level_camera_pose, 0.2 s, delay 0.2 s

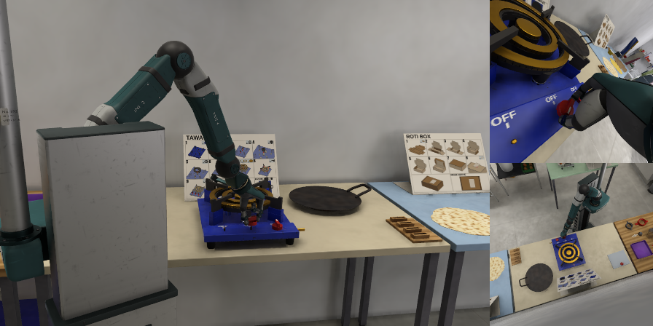R 39 552 1326, 0 100 0, 80 0 60, 18, tips 15 24 124, 15 68 125, 7 45 63. Base. Camera 1464, 1 26 97, 100 -3 0
R510638581500600500580500560018t500500500i500500500m500500500 B500500500

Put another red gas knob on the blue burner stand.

R510640581500600500579500561003t501514497i502485496
